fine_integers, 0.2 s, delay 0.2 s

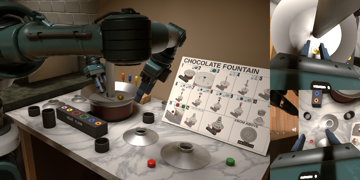R 405 -278 212, -21 36 -91, 87 49 0, 70. L 476 110 107, 10 -53 -84, -98 -19 0, 32. Base. Camera -63 -882 487, 55 77 -32, 81 -58 1
40452,-27805,21162,-13871,-23723,-3007,6962,47553,11038,10661,20979,-17266,6112,3221,0,0,0

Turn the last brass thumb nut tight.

40459,-27731,21162,-13873,-23725,-2997,6962,46090,13658,10565,20947,-17255,6115,3221,1,5,1
